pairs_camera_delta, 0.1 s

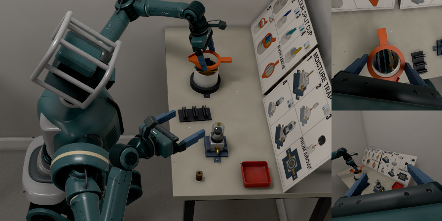R 55 37 1381, 77 -38 51, 64 43 -64, 110. L 160 -197 1908, 28 71 64, -31 70 -64, 100. Base. Camera 2274, 1 -67 -75

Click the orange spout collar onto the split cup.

R: position x=+0 y=+0 z=+0 | L: position x=-1 y=+2 z=+3 rotation rx=-0.2 ry=+0.6 rz=-0.6 grip=-10 | base forward=+0 left=+0 turn_left=+0.0
